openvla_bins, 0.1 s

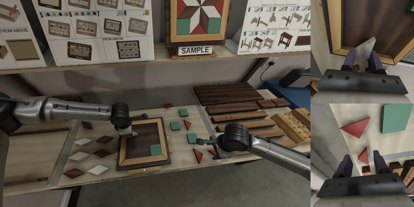R 287 228 505, 0 63 78, -9 -77 63, 56. L -144 151 560, 0 62 78, 19 77 -61, 37. Base. Head 5 51. Camera 617, 0 -63 -78

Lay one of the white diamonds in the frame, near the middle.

136 129 129 128 128 128 152 133 130 128 128 130 131 77 128 128 128 128 128
